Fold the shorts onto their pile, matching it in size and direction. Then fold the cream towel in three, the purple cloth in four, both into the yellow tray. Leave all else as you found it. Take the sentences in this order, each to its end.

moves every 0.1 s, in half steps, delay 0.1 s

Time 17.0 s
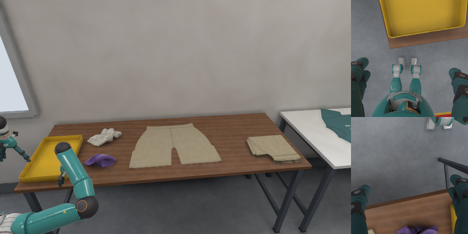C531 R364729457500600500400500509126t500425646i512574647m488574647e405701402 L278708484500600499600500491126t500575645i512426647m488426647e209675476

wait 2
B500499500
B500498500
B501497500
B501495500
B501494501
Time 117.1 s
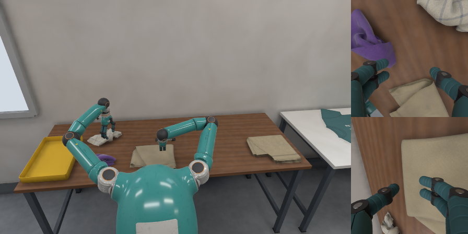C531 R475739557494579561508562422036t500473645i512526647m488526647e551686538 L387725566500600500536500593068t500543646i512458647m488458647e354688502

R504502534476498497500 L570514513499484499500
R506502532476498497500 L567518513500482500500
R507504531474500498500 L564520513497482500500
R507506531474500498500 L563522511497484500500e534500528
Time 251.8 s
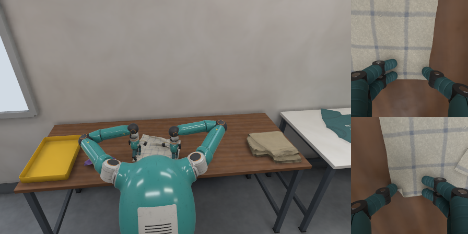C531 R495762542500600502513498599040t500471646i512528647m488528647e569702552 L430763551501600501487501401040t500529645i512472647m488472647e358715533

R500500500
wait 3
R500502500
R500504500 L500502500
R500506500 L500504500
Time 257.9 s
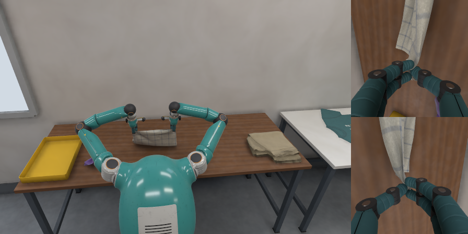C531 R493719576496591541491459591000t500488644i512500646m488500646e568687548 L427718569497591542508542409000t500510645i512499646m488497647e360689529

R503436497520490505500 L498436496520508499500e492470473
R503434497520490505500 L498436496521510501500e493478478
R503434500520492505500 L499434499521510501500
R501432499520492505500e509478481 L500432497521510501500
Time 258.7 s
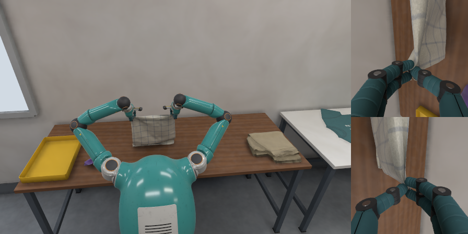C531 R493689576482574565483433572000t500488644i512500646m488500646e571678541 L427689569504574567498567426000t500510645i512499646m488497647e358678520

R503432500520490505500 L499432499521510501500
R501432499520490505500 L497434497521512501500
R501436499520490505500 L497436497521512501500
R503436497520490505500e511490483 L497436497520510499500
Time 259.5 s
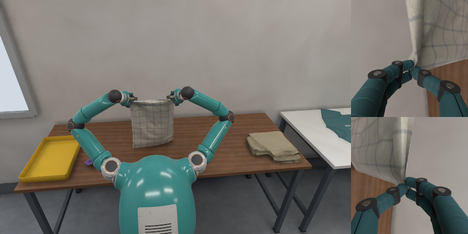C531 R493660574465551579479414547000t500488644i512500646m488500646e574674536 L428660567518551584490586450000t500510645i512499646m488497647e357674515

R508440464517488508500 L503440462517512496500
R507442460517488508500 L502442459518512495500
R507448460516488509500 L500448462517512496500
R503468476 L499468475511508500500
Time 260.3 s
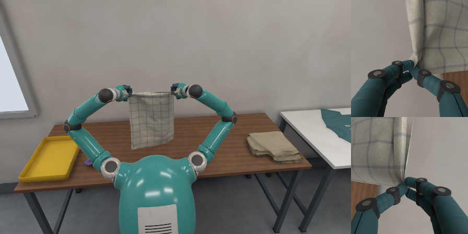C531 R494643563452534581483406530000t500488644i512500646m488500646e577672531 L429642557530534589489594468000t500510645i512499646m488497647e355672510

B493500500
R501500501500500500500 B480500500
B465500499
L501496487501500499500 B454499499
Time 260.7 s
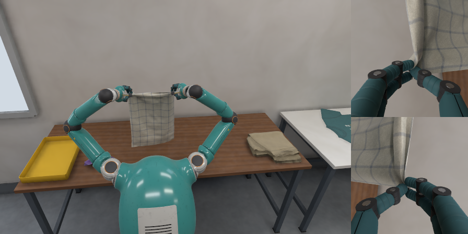C531 R495643561452535581482406530000t500488644i512500646m488500646e577672528 L429643555530535589489594467000t500510645i512499646m488497647e356672506

B449499499
R503502500 B451499499
B461500499
B477500500
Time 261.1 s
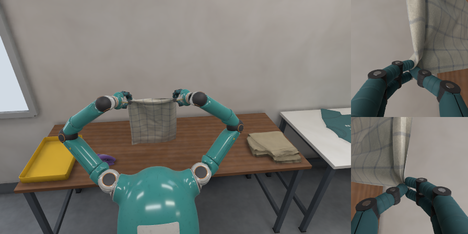C531 R498643538452534581483406529000t500488644i512500646m488500646e580672507 L432642532531534589489594468000t500510645i512499646m488497647e358672486

hold
hold
hold
hold
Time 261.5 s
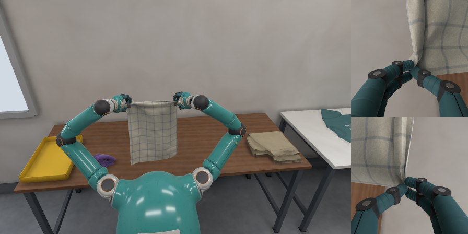C531 R498643533452534581483406529000t500488644i512500646m488500646e581673501 L432642527531534589489594468000t500510645i512499646m488497647e359672480

hold
hold
hold
hold
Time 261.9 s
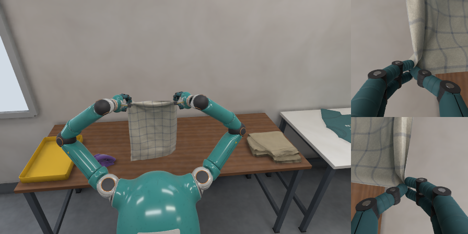C531 R498643533452534581483406529000t500488644i512500646m488500646e581673501 L432642527531534589489594468000t500510645i512499646m488497647e359672481

hold
hold
R502502486507490507500 L499502483508510497500
R504502469516480512500 L499506469518520492500
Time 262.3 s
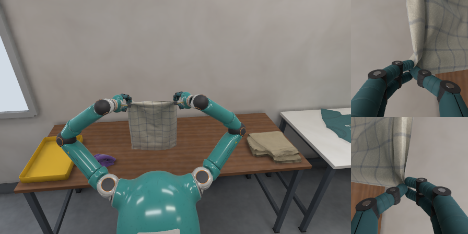C531 R498643533452534581483406529000t500488644i512500646m488500646e581673501 L432642527531534589489594468000t500510645i512499646m488497647e359672481

R504504460519476512500 L498508460521524492500
R504504463516478512500 L497508462520522494500
R503504479510486509500 L498506476513514495500
hold
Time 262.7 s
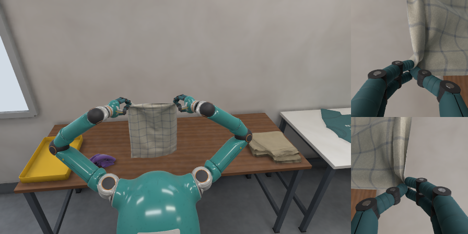C531 R499643526438519576488402515000t500488644i512500646m488500646e590680496 L433643519546519587491598483000t500510645i512499646m488497647e349680473

R500502500500498500500
hold
hold
hold
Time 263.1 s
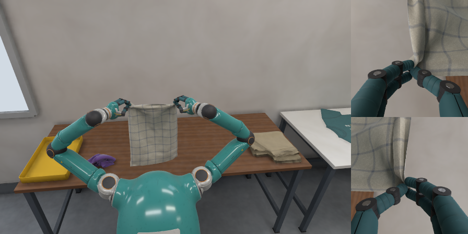C531 R498643525436517575489401513000t500488644i512500646m488500646e592682495 L433643518548517586492599485000t500510645i512499646m488497647e348682472

hold
hold
hold
hold
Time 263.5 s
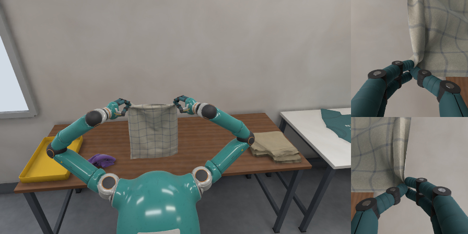C531 R498643525436517575489401513000t500488644i512500646m488500646e592682495 L433643518548517586492599485000t500510645i512499646m488497647e348682472

hold
R499522513497502497500 L499522510497498503500
R498544523494504495500 L497544521493496505500
R497552530493504496500 L496554529492496503500
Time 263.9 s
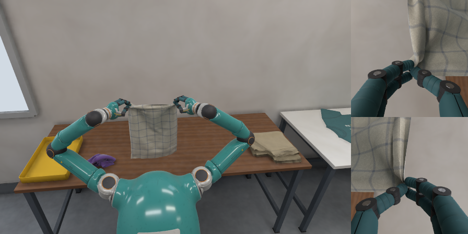C531 R498645526436518575488402513000t500488644i512500646m488500646e592682495 L433645519547518586491598484000t500510645i512499646m488497647e348682471

R497552530493504496500 L497552530492496503500
R497550533493504493500 L496548531492494506500
R496546534493506493500 L496546534490494505500
R496544537490508493500 L496544537489492503500e500504506
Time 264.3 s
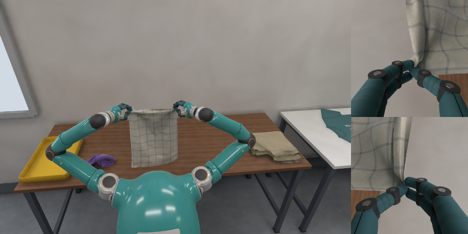C531 R498656532439524576485403518000t500488644i512500646m488500646e594685494 L432656525544524587489597478000t500510645i512499646m488497647e346685471

R495542538487508493500 L495540538487492505500
R495538541487508493500e491498513 L495538538487492505500
R495538544488510492500e488498516 L495538544487490505500
R496536545488510492500e484502523 L495536547487490505500
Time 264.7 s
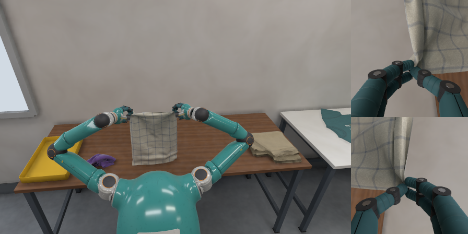C531 R497664540445532577482405527000t500488644i512500646m488500646e592686497 L431664533538533587488595470000t500510645i512499646m488497647e347686474

R495536547487510493500 L494536548487492505500
R495536550488510495500 L494534548487492505500
R494534551490508493500 L494532548487490505500
R494534551488508492500 L495532550487490505500
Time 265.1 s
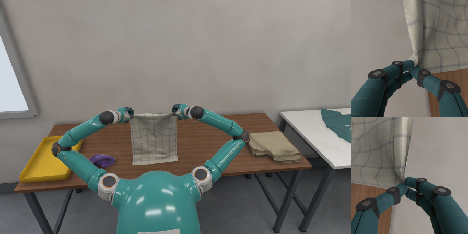C531 R496672550452541577480409536000t500488644i512500646m488500646e588686503 L430672543531541586487591461000t500510645i512499646m488497647e350687480

R495534550487510493500 L494534551489490503500
R495534550490510493500 L494534551489490503500
R495536550488510492500 L492534550487490505500
R495536550488510492500 L494536548487492505500
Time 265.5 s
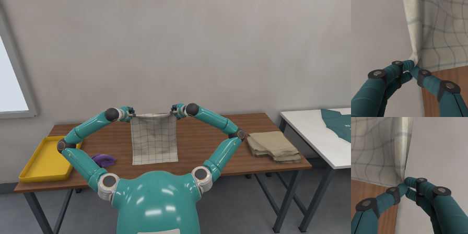C531 R495678560459550577478413544000t500488644i512500646m488500646e583687509 L429679554524550584487587452000t500510645i512499646m488497647e354688487

R494538548490510493500 L494536548487492505500
R495538547490508496500e482504516 L492536547489490503500
R496540545490508496500 L493538546490490502500
R496538545493508496500 L495540544493492502500
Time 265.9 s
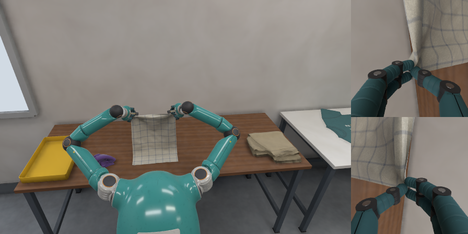C531 R493686571466557575477418553000t500488644i512500646m488500646e578688514 L428686564517557580488582444000t500510645i512499646m488497647e358689493

R496540545494510497500 L493540546493492502500
R495540544494510497500 L493540546493492502500
R495542544493508499500 L492540544494492500500
R498540544493508499500 L493540543494492500500
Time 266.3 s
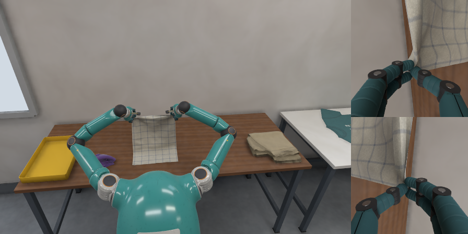C531 R492694580472562574479421558000t500488644i512500646m488500646e574690518 L427694573512562578491579439000t500510645i512499646m488497647e361692498

R498540544493508496500 L495540544492492500500e516506518
R498542544493508496500 L495540544492492500500
R496542543494508497500 L493540543493492502500
R495542544494508497500 L492542544493492502500
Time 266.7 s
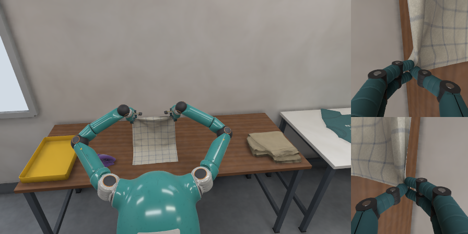C531 R491702589477566572481425563000t500488644i512500646m488500646e569693522 L426702582508566575495575434000t500510645i512499646m488497647e364694502

R496544543493508499500e475506515 L492542544494492500500
R496544543493508499500e477508514 L493542543494492500500
R496542543494510497500 L495542541493492502500
R496544543494508497500 L493544543493492502500
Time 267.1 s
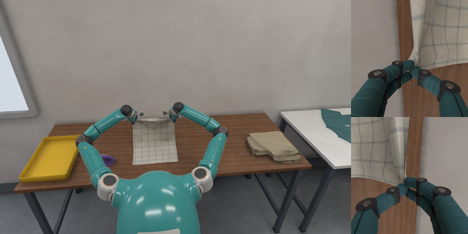C531 R490710598482569570484428567000t500488644i512500646m488500646e564696525 L425710591503569572498572431000t500510645i512499646m488497647e369696506

R498542541493508499500 L493542543493492502500
R498542541493508499500 L495542541493492502500
R498544541493508496500 L495544541494492500500
R498546541493508496500 L492544541493494499500
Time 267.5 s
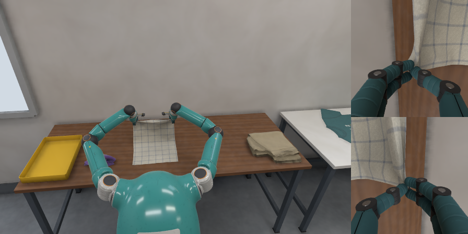C531 R489719607487573567487432572000t500488644i512500646m488500646e558699529 L425719600498573568502568427000t500510645i512500646m488497647e375699511

R498546541493506499500 L492544541492494500500
R498544541493504499500 L493544540492496500500
R498544541491504498500 L493546540492496500500
R497546538491504498500 L492546541492496500500
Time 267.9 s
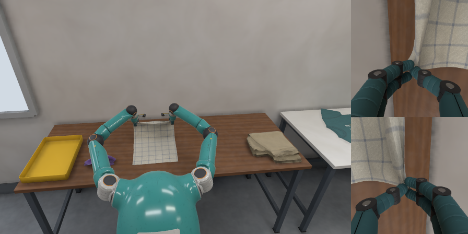C531 R489728616490577563489436576000t500488644i512500646m488500646e550703532 L424728609496577564505564423000t500510645i512500646m488497647e381703515

R499548540491504498500 L492546541492496500500
R499548540493504499500 L493546540492496500500
R499544537493504499500 L494544536492496500500
R500530524496504499500 L495528523
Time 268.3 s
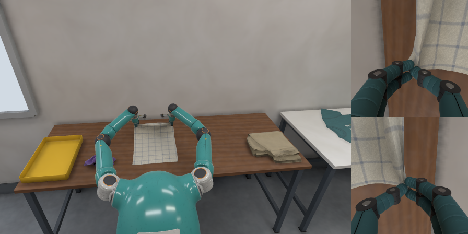C531 R487737624493581559490441580000t500488644i512500646m488500646e540706535 L423737617495581559507559419000t500510645i512500646m488497647e390706519

R500512508499502499500
hold
L497504500
hold
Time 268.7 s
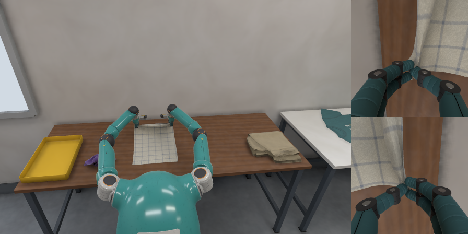C531 R487740627494582557491443581000t500488644i512500646m488500646e535707535 L423740620494582557508557418000t500510645i512500646m488497647e394707521

L497504500
hold
R504500490496502499500 L498500490497500500500
R505496477490502499500 L500496476490500499500
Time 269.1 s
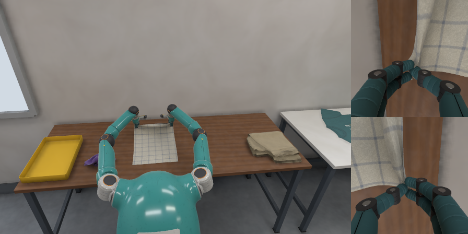C531 R487740627494582557491443581000t500488644i512500646m488500646e535707535 L422740620494582557508557418000t500510645i512500646m488497647e394707521

R504492469487500499500e511486497 L500494467487498499500
R504494466487500499500e514486497 L500496465487498499500
R504498466487502499500e514490497 L500500465487500499500
R504504466486502498500 L501504466487500499500
